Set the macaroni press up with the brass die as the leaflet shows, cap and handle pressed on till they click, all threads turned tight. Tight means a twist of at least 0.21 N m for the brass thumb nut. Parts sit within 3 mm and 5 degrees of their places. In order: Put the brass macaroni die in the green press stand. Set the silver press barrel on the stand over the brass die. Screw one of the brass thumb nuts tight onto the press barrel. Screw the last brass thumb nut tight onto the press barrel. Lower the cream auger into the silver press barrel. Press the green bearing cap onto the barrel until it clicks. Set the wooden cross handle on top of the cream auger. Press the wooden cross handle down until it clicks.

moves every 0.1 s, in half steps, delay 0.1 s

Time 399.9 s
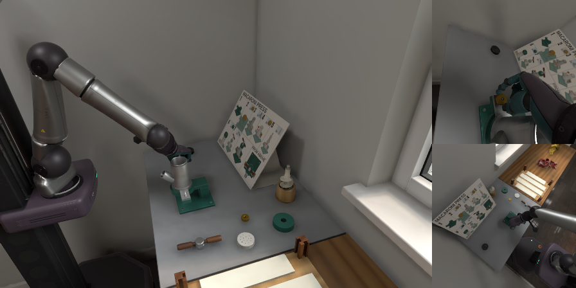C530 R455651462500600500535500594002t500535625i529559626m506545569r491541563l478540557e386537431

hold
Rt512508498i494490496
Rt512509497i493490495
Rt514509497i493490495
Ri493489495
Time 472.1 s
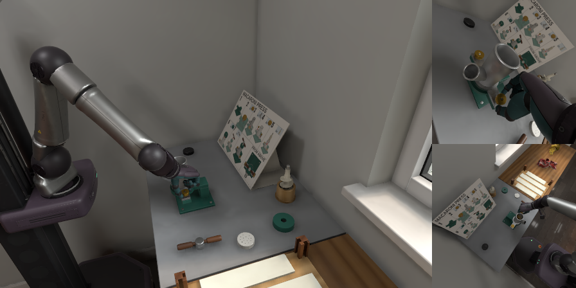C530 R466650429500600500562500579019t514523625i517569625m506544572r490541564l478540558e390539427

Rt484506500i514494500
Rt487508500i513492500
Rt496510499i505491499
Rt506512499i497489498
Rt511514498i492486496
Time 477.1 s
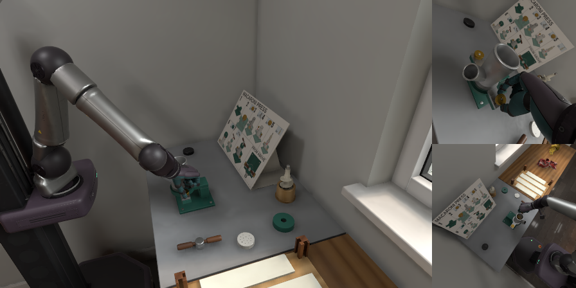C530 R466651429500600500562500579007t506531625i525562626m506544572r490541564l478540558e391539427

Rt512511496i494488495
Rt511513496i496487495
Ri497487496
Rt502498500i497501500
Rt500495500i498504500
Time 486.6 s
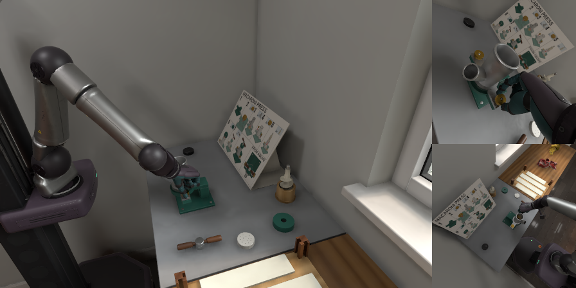C530 R466651429500600500562500579004t503533625i528559626m506544572r490541564l478540558e391539427

Rt512508497i493490495
Rt513510496i493490495
Rt513511496i494489495
Rt512513496i495488496
Rt510514496
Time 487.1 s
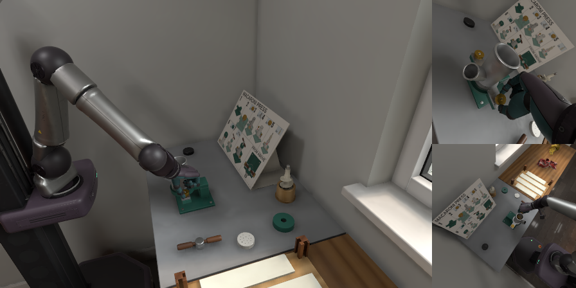C530 R466651429500600500562500579011t510528624i518564625m506544572r490541564l478540558e391539427

Rt504498500i498502500
Rt501495500i499504500
Rt500494500i500505500
Rt496497500i504503500
Rt490500500i510500500
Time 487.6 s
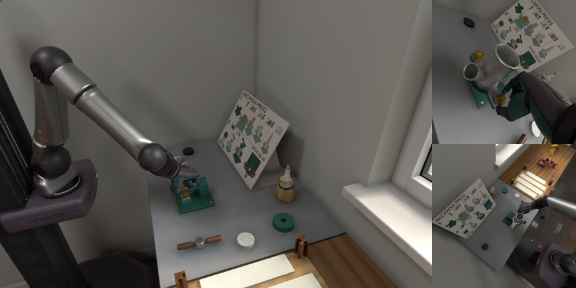C530 R466650429500600500562500579018t514523625i515568625m506544572r490541564l478540558e390539427

Rt485505500i514495500
Rt486508500i513493500
Rt493509500i506492500
Rt503512499i498489498
Rt510514498i493486496
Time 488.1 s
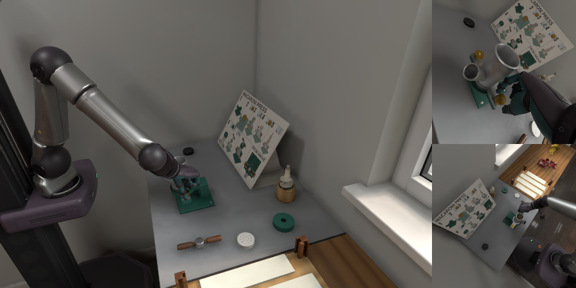C530 R466651429500600500562500579007t498531625i531561626m506544572r490541564l478540558e391539427

Rt513509499
Ri494490497
Rt511506499i493490496
Rt512507499
Rt512508498i493489495
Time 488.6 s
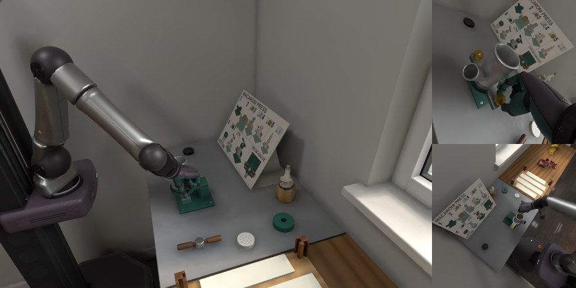C530 R466651429500600500562500579004t503533624i527561626m506544572r490541564l478540558e391539427

Rt512509497i493489495
Rt513510496i493489495
Rt513511496
Ri496487496
Rt505498500i497501500
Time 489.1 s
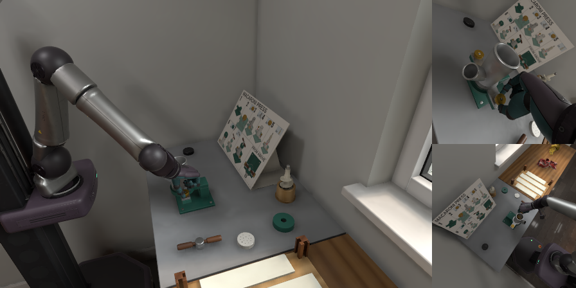C530 R466651428500600500562500579010t511529624i518564625m506544572r490541564l478540558e391539427

Rt503496500i498503500
Rt502494500i500505500
Rt499495500i502504500
Rt492498500i507501500
Rt486503500i513497500
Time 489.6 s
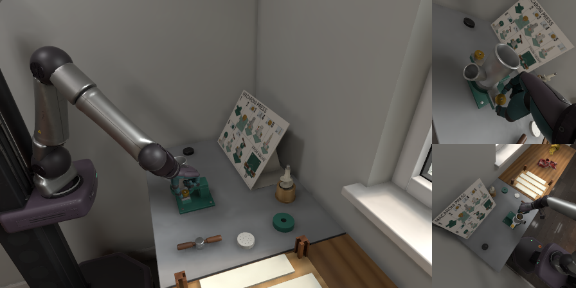C530 R466651429500600500562500579019t512523624i518569626m506544572r490541564l478540558e390539427

Rt485508500i515493500
Rt491509500i510492500
Rt499511500i501490499
Rt508513499i494487497
Rt511514499i492486496
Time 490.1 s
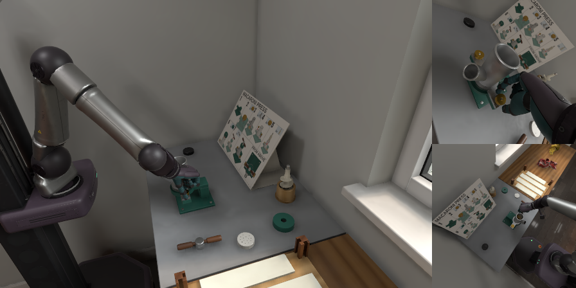C530 R466651429500600500562500579002t500535624i530559625m506544572r490541564l478540558e391539427

Rt511507500i493490497
Rt511506499
Rt512507499i494490496
Rt512508497i494490495
Rt512509497i493489495
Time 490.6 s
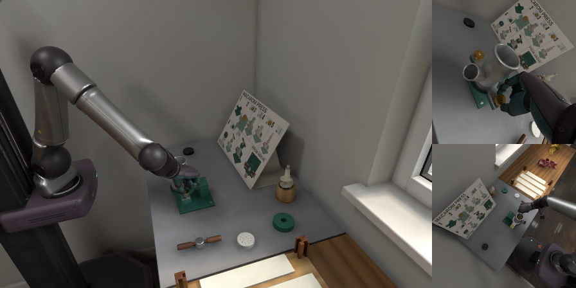C530 R466650429500600500562500579005t505532625i527560626m506544572r490541564l478540558e391539427

Rt512510496i493489495
Rt511511496i494488495
Rt510513496i495487495
Ri497487496
Rt502498500i497502500
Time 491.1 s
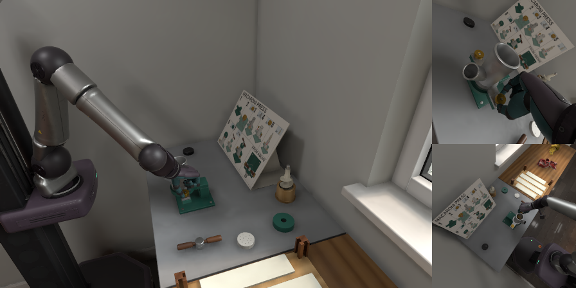C530 R466651428500600500562500579011t514528625i516564625m506544572r490541564l478540558e391539427

Rt501495500i500505500
Rt499494500i501505500
Rt495496500i506503500
Rt488501500i511499500
Rt484506500i514494500
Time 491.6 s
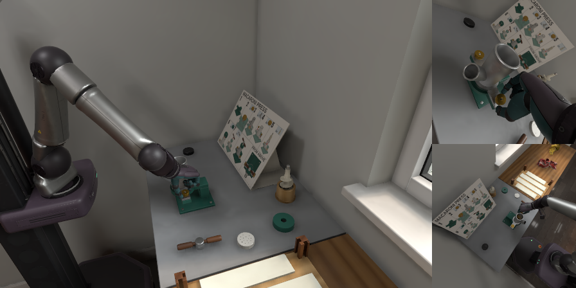C530 R466650429500600500562500579019t512523625i519569625m506544572r490541564l478540558e390539427

Rt487508500i512493500
Rt496510499i505491499
Rt506512499i497489498
Rt511514498i492486496
Rt512508500
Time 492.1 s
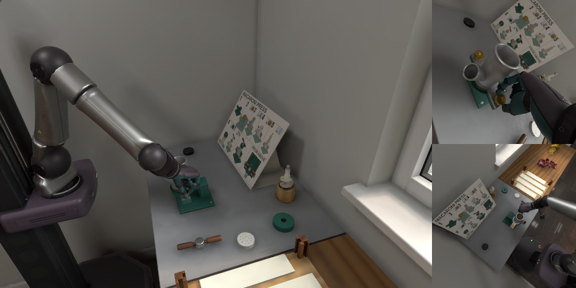C530 R466651429500600500562500579001t501535624i530558625m506544572r490541564l478540558e391539427

Ri494491497
Rt511506499i494491496
Rt511507498i493491496
Rt512508497i493490495
Rt512510497i493490496
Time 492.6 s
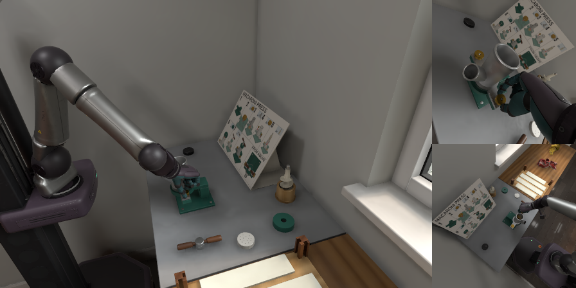C530 R466651429500600500562500579006t505532625i526561625m506544572r490541564l478540558e391539427

Rt512511497i494489496
Rt511512496i495488496
Rt510514496i497488496
Rt504499500i497502500
Rt502496500i498504500
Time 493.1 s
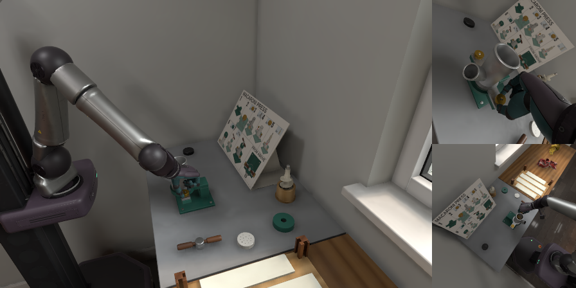C530 R466651429500600500562500579011t514527625i517563625m506544572r490541564l478540558e391539427

Rt501495500i499506500
Rt497496500i502504500
Rt491500500i509501500
Rt486505500i514496500
Rt485508500i514492500
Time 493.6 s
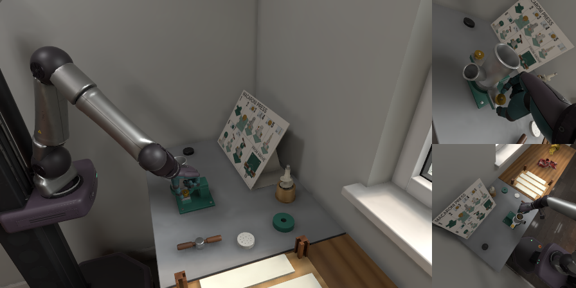C530 R466651429500600500562500579018t509523625i521569626m506544572r490541564l478540558e391539427

Rt492509499i508492499
Rt501511499i499490498
Rt509513499i493487497
Rt511513498i492486496
Rt511507499i494490497
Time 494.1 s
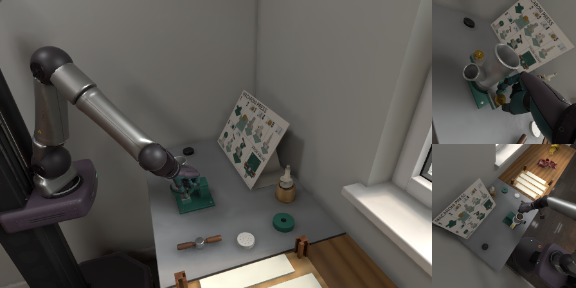C530 R466651429500600500562500579002t501535625i529558625m506544572r490541564l478540558e391539427

Rt511507499
Rt511507499i494491496
Rt512508498i494491496
Rt512509498i493490496
Rt513510497i494490496
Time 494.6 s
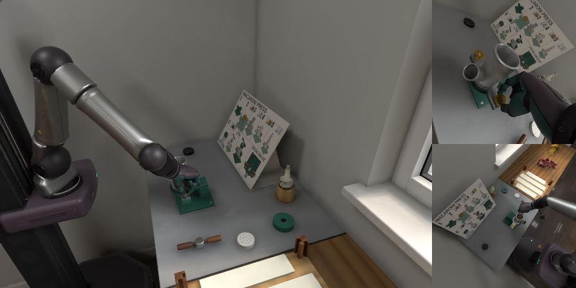C530 R466651429500600500562500579006t504531625i526561626m506544572r490541564l478540558e391539427

Ri494489496
Rt511512496
hold
Rt501497500i499503500
Rt500495500i501506500
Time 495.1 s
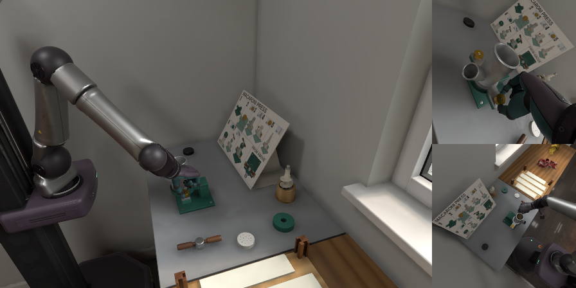C530 R466651428500600500562500579011t511528624i518564626m506544572r490541564l478540558e391539427

Rt498495500i502505500
Rt495498500i506502500
Rt490502500i510497500
Rt488506500i511494500
Rt491508500i508492500
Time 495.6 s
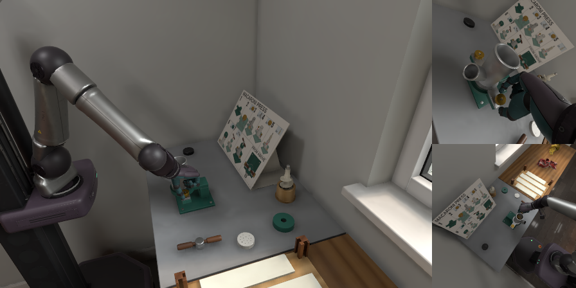C530 R466651429500600500562500579016t504525625i527567626m506544572r490541564l478540558e391539427

Rt499510500i501491499
Rt507512499i495488497
Rt511514498i492486495
Rt512507500i494490497
Rt511507500i494490497
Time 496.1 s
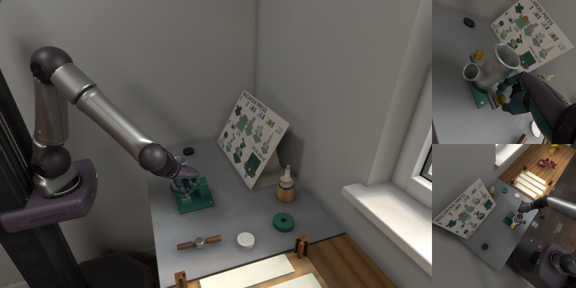C530 R466651429500600500562500579001t501535624i529558625m506544572r490541564l478540558e391539427

hold
Ri495490496
Rt510508499
Ri495490496
hold
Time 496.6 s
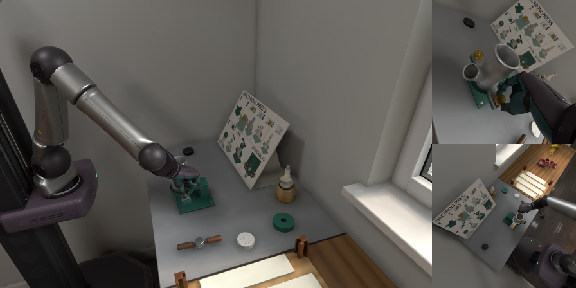C530 R466651429500600500562500579004t503533625i528560626m506544572r490541564l478540558e391539427

hold
Rt510509498
Rt506511498
Rt501504499i499495498
Rt497498500i503502500
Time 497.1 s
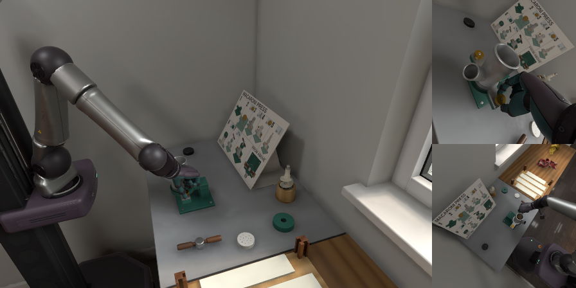C530 R466651429500600500562500579005t503532625i527561626m506544572r490541564l478540558e391539427

Rt497496500i503504500
Rt501494500i499505500
Rt507493500i493506500
Rt512493500i488505500
Rt512495500i489504500
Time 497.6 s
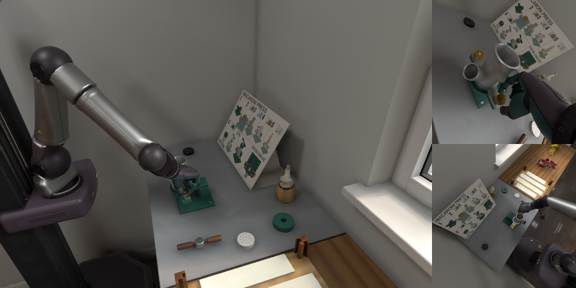C530 R466651429500600500562500579016t507525625i522568626m506544572r490541564l478540558e391539427

Rt499501500i500501500
Rt503500500i497501500m500499502r500500502l500499501
Rr500499502l501499502
Rt505509500i496496500r500499502
Rt502507500i498494500
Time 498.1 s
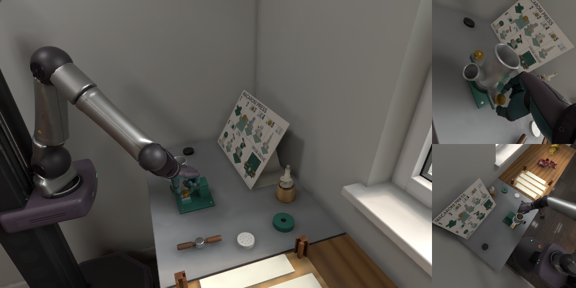C530 R466651429500600500562500579017t514525625i516569626m506543574r490541566l479539559e391539427

Rt501506500i500493500
Rt500500499i500493499
Rt501508498i501493498
Rt502514496i502489496m500500497r500500497l500500498
Rt502520495i502485495
Rm500500497r500500497l501500497
Rm500500497r500500497l501501497
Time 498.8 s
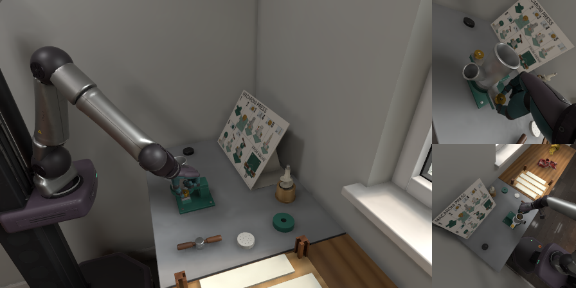C530 R466651428500600499562500579010t514528625i515564625m506544571r490540563l479539558e391539427

Rt502517496m500500497r500500497
Rm500500497r500500497l500500498
Rm500500497r500500497l500500498
hold
Rm500500497r500501497l500501498
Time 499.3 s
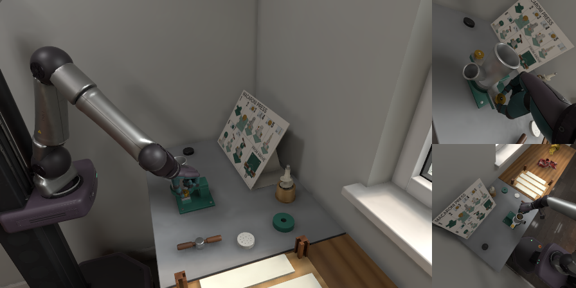C530 R466651428500600499562500579010t514528625i515564625m507544567r490540559l479540554e391539427

hold
Rm500500497l500501498
hold
Rm500501498r499501499l500501499
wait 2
Rt501508498i501493498m500499502r500499501l500499501
Rt500496500i500504500m500499503r501499502l500499502
Rt498495500i502505500m500499503r501499503
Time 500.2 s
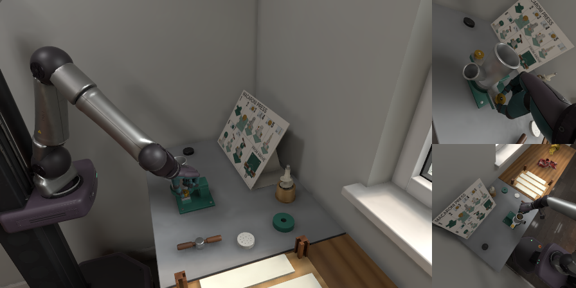C530 R466651428500600499562500579011t514528625i515564625m507544563r490542556l478542551e391539427

Rt493498500i507503500m500500503r500500503l501500502
Rt487503500i512498500l501500502
Rt486507500i514493500m500500502r500500502
Rt490509500i509492500m500500502
Rt500510500i502490499r500499502l500500501
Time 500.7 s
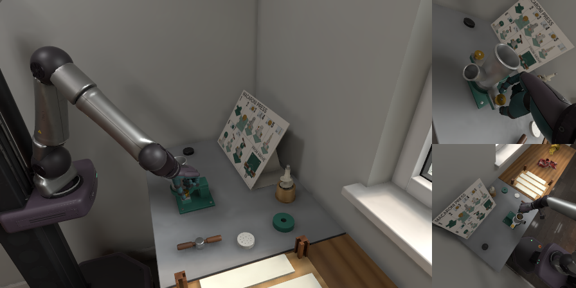C530 R466651429500600500562500579011t500528625i529564626m507544567r490541561l479541555e391539427

Rt508514499i494487497
Rt513515499i492485495m500500501r500500501
Rt513509500i493488496
Rt513508500l500499501
Rt513508499i493488496
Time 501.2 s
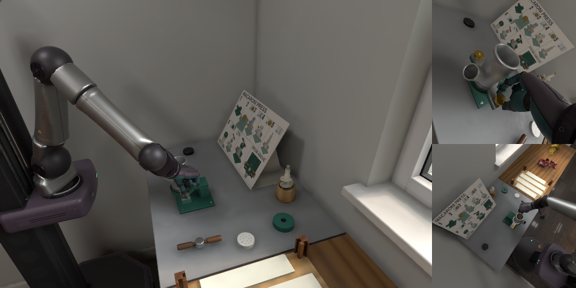C530 R466650429500600500562500579001t501535625i528560626m507544569r490540562l478541556e391539427

Rt513509498i493488495r500500501
Rt514510497
Rt513512496i494487494m500500501
Rt513513495
Ri495485495
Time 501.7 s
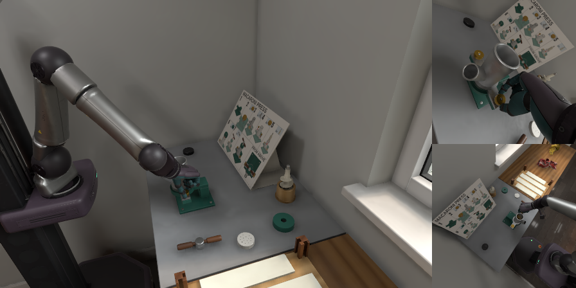C530 R466651429500600500562500579007t506531625i522563626m507544569r490540563l478540556e391539427

Rt511515495i498485495
Rt504498500i497501500
Rt503495500i500504500
Rt501495500i500505500
Rt497497500i505503500
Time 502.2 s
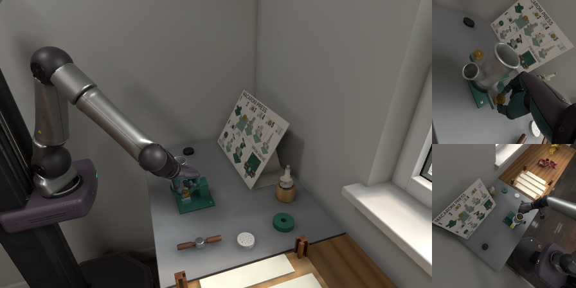C530 R466651428500600500562500579012t513527625i515566626m507544570r490540563l478540556e391539427

Rt489501500i510499500
Rt485506500i514494500
Rt487508500i512492500
Rt496510500i505491499
Rt506512500i497489498
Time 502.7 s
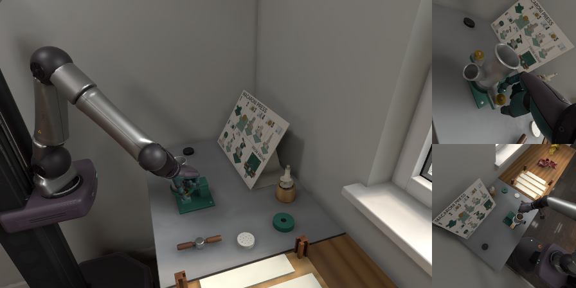C530 R466651429500600500562500579008t497530625i531562626m507544570r490540563l478540556e391539427

Rt512515499i492485495
Rt514509500i493488496
Ri493488496
Rt513508499
Rt513509498i493488495
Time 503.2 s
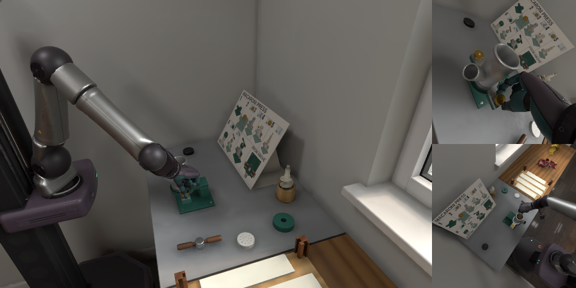C530 R466650429500600500562500579002t502535625i528560626m507544570r490540563l478540556e391539427

Rt513510497i493487494
Rt513511496i493487494
Rt513513496i494486494
Rt513513496
Rt513514496i498486495
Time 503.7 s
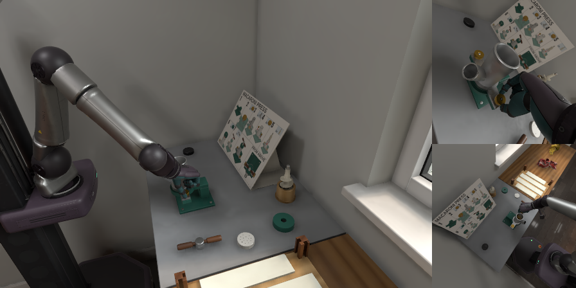C530 R466651429500600500562500579006t506532624i520563626m507544570r490540563l478540556e391539427

Rt507497500i497501500
Rt506495500i498504500
Rt505493500i498506500
Rt501496501i502504500
Rt493500500i508501500
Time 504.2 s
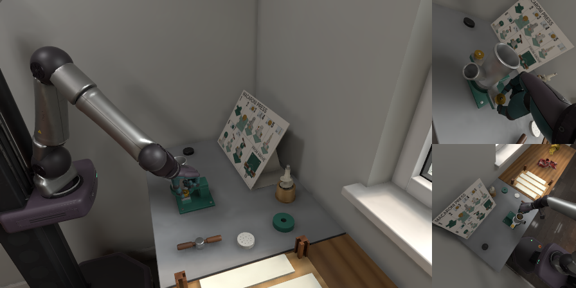C530 R466650428500600500562500579015t513525625i515568625m507544570r490540563l478540556e390539427

Rt487504500i513496500
Rt486508500i514492500
Rt492509500i508491500
Rt502511500i500490499
Rt510514499i493486496
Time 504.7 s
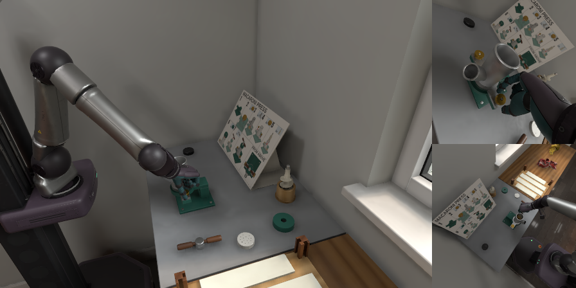C530 R466651429500600500562500579007t498530625i531562626m507544570r490540563l478540556e391539427

Rt512515499i491485495
Rt513508500i493488496
Ri494489496
Rt513509498i494489495
Rt514510498
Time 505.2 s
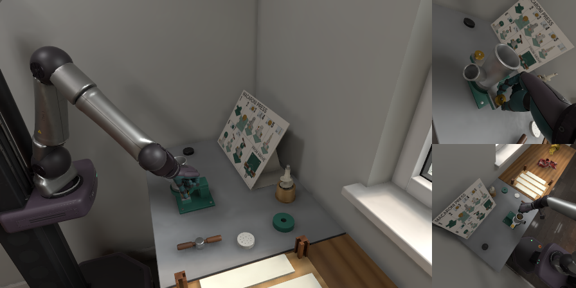C530 R466650429500600500562500579002t502534625i527559626m507544570r490540563l478540556e390539427

Rt514511497i493488495
Rt515512497i494488495
Rt515513496i494487495
Rt515514496i496487495
hold
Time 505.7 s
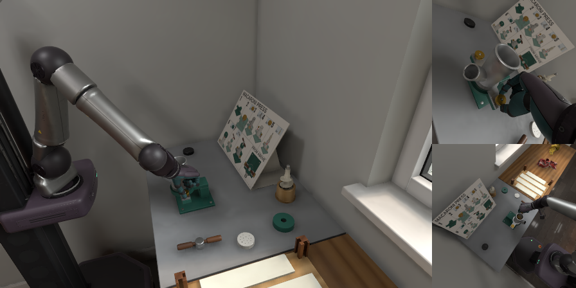C530 R466651429500600500562500579008t505530625i519562626m507544570r490540563l478540556e391539427

Rt508497500i497503499
Rt507495500i498506499
Rt504495500i499505500
Rt496498500i505502500
Rt489502500i511498500
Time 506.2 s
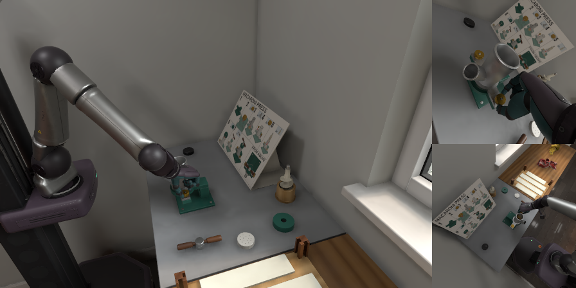C530 R466650428500600500562500579016t513525625i516568625m507544570r490540563l478540556e391539427

Rt486507500i514493500
Rt489508500i511492500
Rt497510500i503491500
Rt507513500i496488498
Rt512515499i492485495
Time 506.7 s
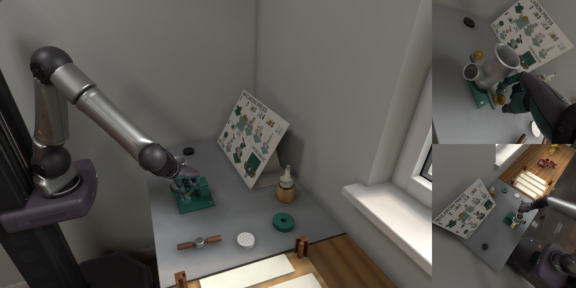C530 R466651429500600500562500579005t498532625i531561626m507544570r490540563l478540556e391539427

Rt513508500i492488496
hold
Rt513508499
Rt514509498i494488495
Rt514509497i494488494
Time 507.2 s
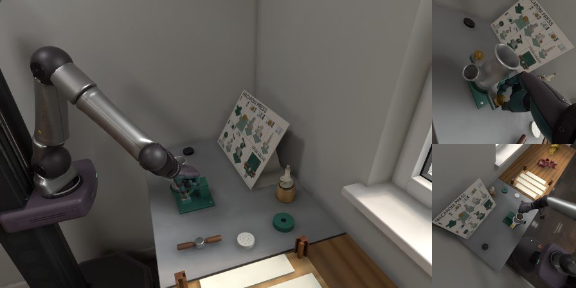C530 R466650429500600500562500579002t502535625i526560626m507544570r490540563l478540556e391539427

Rt515510497i494488494
Rt515510497i494487495
Rt515510497
Rt516511497i497487495
Rt511494502i497502500
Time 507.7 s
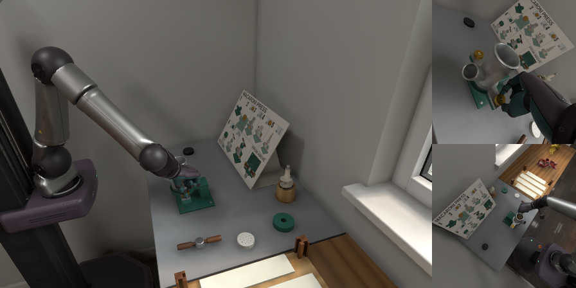C530 R466651429500600500562500579003t503534623i519562625m507544570r490540563l478540556e391539427

R494496499500502500500t510491502i497505500
Rt509490502i498506500
R496498501t503495501i503503500
Rt492500500i509499500
Rt486505500i513495500
